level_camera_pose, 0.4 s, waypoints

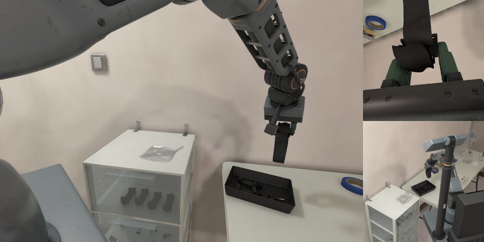R 321 170 544, 35 84 42, -84 8 54, 43. Camera 429, 1 28 96, 100 -2 0
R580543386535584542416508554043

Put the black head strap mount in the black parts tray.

R580543386535583543416508553033
